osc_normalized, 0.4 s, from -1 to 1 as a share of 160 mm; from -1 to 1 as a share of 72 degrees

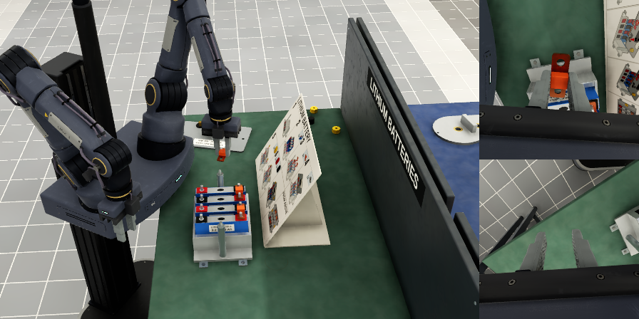R 304 -340 1095, 0 0 -100, -4 100 0, 33. L 300 140 1022, 0 1 -100, 97 24 0, 21. Base. Camera 1061 -1100 2071, -40 70 -60, 88 47 -3

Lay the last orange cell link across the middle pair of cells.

[0.002, -0.002, -0.001, 0.000, 0.000, 0.000, 0.39, 0.083, -0.565, 0.031, 0.005, -0.003, 0.119, 1.00, 0.000, 0.000, 0.000]
